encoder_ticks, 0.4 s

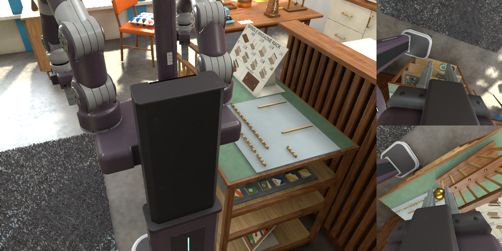R joints 8 32 23 73 0 52 -79, 523 -250 291, -1 0 -100, 95 -31 -1, 27. L joints 19 -2 29 124 0 29 77, 308 275 298, 0 0 -100, 99 12 0, 34. Torso joints 844. Base. Camera -725 186 908, 74 -27 -62, -34 -94 -1
2134,2411,2307,2884,2046,2643,1147,27,2269,2028,2372,3460,2052,2377,2923,34,844,0,0,2048

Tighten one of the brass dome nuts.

2133,2415,2305,2880,2045,2646,1148,0,2270,2030,2372,3457,2052,2378,2922,34,844,9,10,2023
